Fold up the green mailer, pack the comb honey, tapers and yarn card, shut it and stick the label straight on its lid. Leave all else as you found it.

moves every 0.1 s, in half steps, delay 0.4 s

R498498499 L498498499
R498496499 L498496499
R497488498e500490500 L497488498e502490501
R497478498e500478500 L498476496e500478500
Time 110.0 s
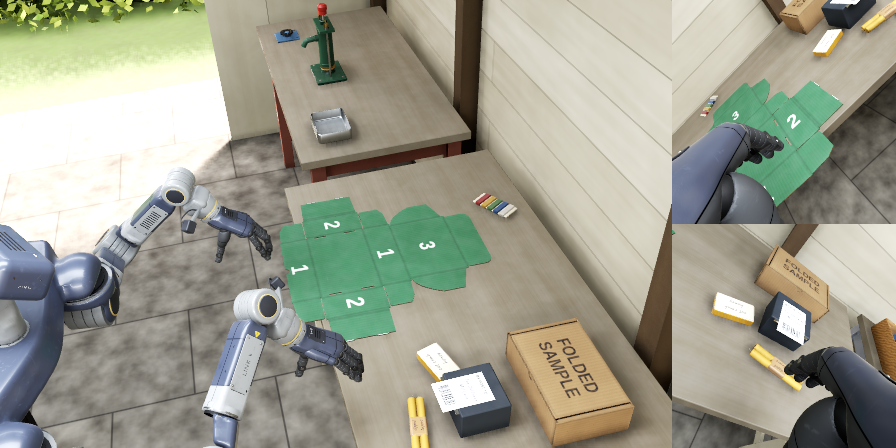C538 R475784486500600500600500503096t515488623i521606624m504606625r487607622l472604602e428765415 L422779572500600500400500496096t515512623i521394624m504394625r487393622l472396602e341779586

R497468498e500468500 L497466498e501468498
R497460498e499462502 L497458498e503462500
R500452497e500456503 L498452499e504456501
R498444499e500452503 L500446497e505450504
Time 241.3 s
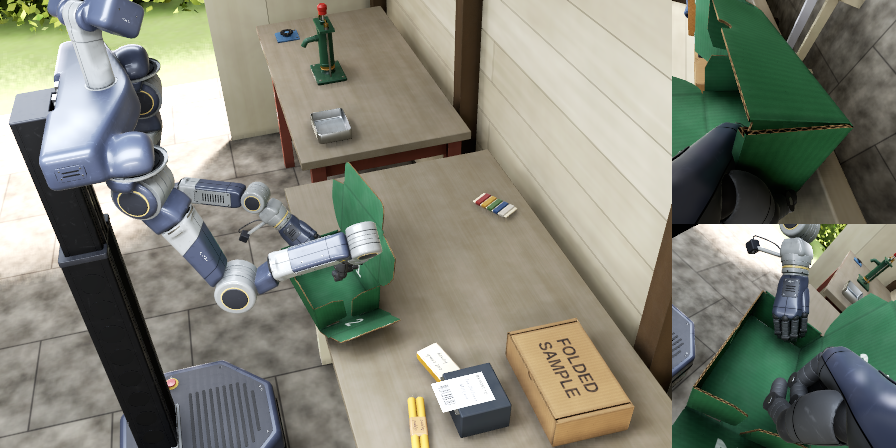C538 R484791559506600503464499593000t535564603i521542563m505540564r491538559l478538555e425768533 L461824621548580536451490586006t514458623i520438623m504436624r488436621l473435609e352777642

hold
hold
hold
R503502502
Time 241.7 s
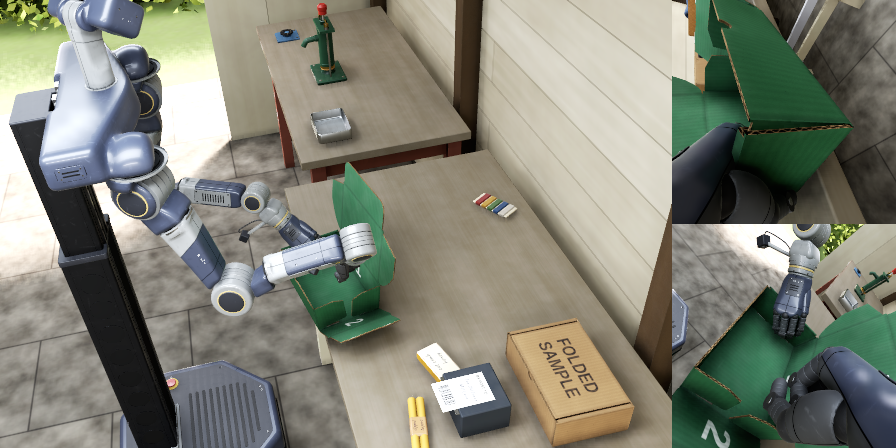C538 R485790558513599506461500592000t535564603i521542563m505540564r491538559l478538555e424768532 L461824621548580536451490586006t514458623i520438623m504437624r488436621l473435609e352777642

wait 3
Rt500500501i500498504
Rt499488511i499494525m500498511r499499503l500499501
Rt494461522i500511551m499511540r499498526l502495514
Rt486443521i503550557m499542557r498525557l500505540
Rt484446509i503563536m498565545r497556558l496540551
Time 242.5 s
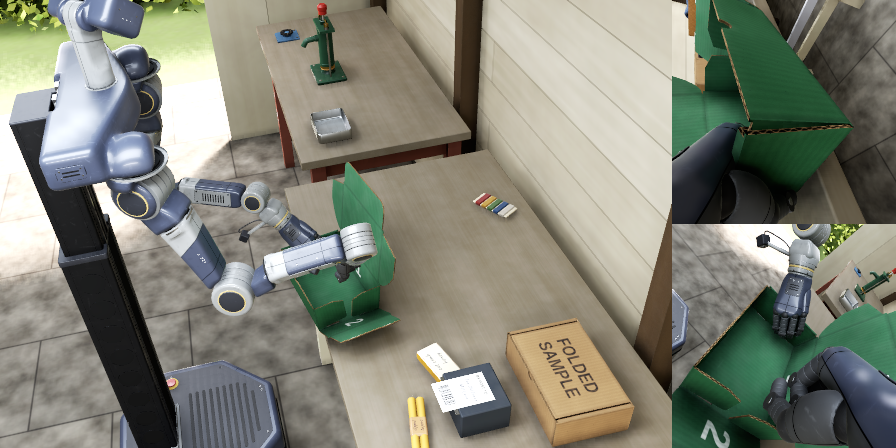C538 R486790558513599506461500592000t535564603i521542564m505540564r491538559l478538555e425768532 L461824621548580536451490586006t514458623i520438623m504437624r488436621l473435609e352777642

Rt486459498i500552507m499554520r498562533l493572530
Rm500528502r499540507l495556508
Rm500510499r500518498
Rr500512498l499509496
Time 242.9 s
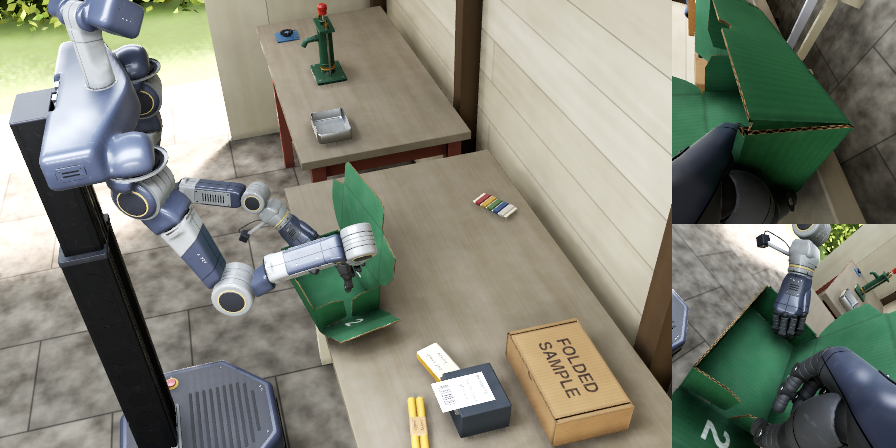C538 R486790558513599506461500592032t526518627i522569625m504563617r489546605l477535585e425768532 L461824621548580536451490586006t514458623i520438623m504437624r488436621l473435609e352777642

Ri500501500r500508499
hold
R510504488t500508501i500488501m500491500r500490500l500492504
R522510463501500498500t500511501i500488501m500488500r500488500l500490505
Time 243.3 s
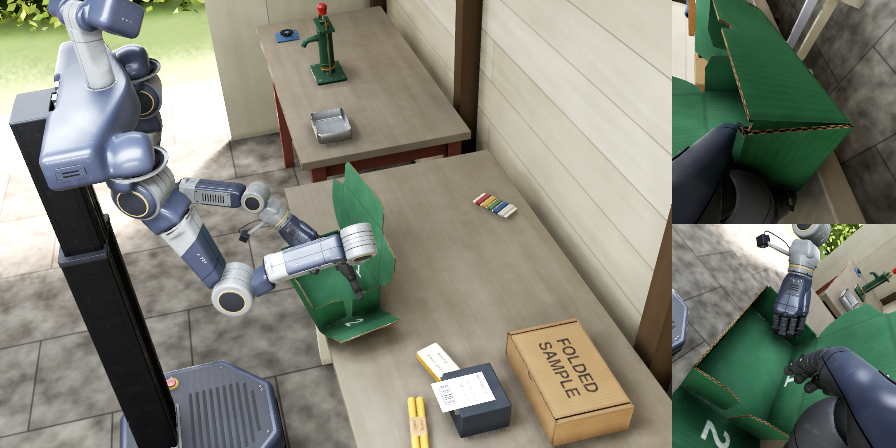C538 R486790558513599506461500592096t516489623i521605624m504605625r487601622l473600605e425768532 L461824621548580536451490586006t514458623i520438623m504437624r488436621l473435609e352777642

R531514445t500515501i500488500m500488500r500489500l500490505
R533514439501500498500t499512500i500489500m500488500r500489500l501489503
R532514441500500497500t499512500i500488500m500488500r500489500l501490501
R533514442500500497500t500502500i500499500m500497500r500493500l500497500
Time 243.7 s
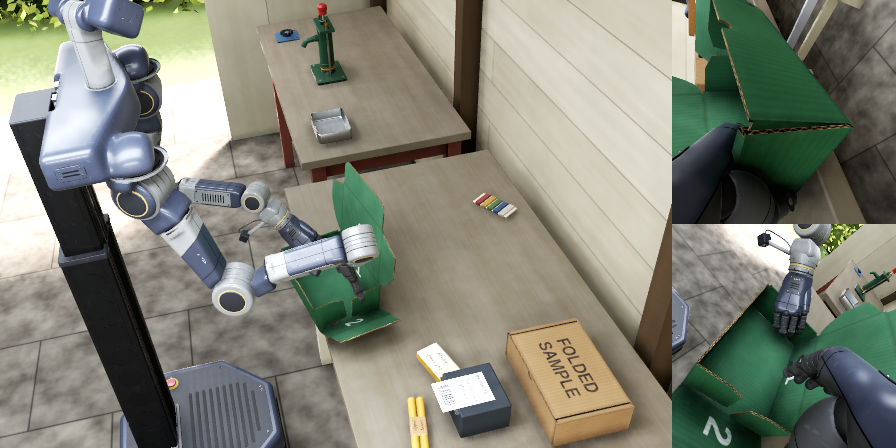C538 R487791556513599506460500592091t515493624i521598626m504601625r487600622l472598606e425768531 L461824621548580536451491586005t514458623i520438623m504437624r488436621l473435609e352777642

R533514442500500497500t501510500i500496500m500498500r500494500l500498500
R531514443501500496500t500502500m500497500r500497500
R531514443t500504500m500495500r500496500l500498500
R532516441501498498500t499500500i500499500m500499500
